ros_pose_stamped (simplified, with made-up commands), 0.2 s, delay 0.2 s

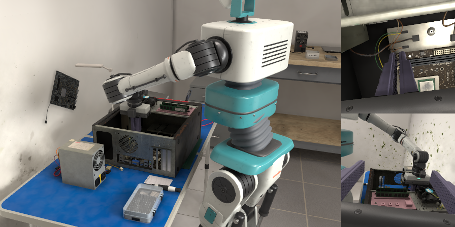R 450 -224 353, -24 97 0, 97 24 0, 128. L 496 119 59, 4 -7 -100, -92 -40 0, 6. Base. Camera -555 1032 739, 63 -68 -38, -73 -68 1
right_pose: {position: {x: 0.4503, y: -0.2239, z: 0.3533}, orientation: {x: -0.437, y: -0.556, z: -0.437, w: 0.556}}
right_gripper: {position: 0.1280}
left_pose: {position: {x: 0.4959, y: 0.1192, z: 0.0589}, orientation: {x: 0.836, y: -0.547, z: 0.035, w: 0.021}}
left_gripper: {position: 0.0057}
base: {forward: 0.0000, left: 0.0000, turn_left: 0.000}

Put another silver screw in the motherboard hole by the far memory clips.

right_pose: {position: {x: 0.4503, y: -0.2240, z: 0.3534}, orientation: {x: -0.437, y: -0.556, z: -0.437, w: 0.556}}
left_pose: {position: {x: 0.4982, y: 0.1162, z: 0.0464}, orientation: {x: 0.836, y: -0.547, z: 0.036, w: 0.020}}
left_gripper: {position: 0.0048}
base: {forward: -0.0001, left: 0.0000, turn_left: 0.000}
